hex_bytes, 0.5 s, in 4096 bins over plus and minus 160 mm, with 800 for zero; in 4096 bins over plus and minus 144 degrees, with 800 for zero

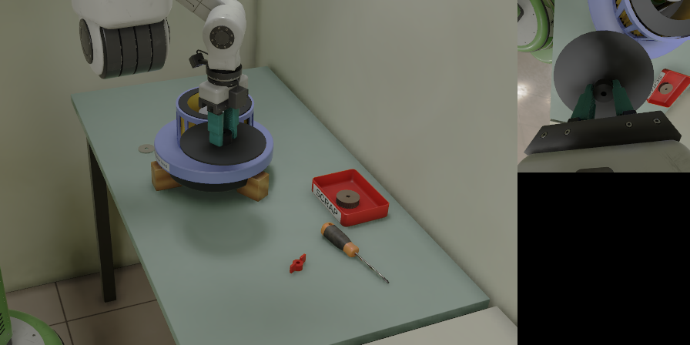R -45 775 1343, 0 100 0, 63 0 78, 33. Base. Camera 998, 2 54 84, 100 -3 0

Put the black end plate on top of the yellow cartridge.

BA3B824F8800800800C05800800800
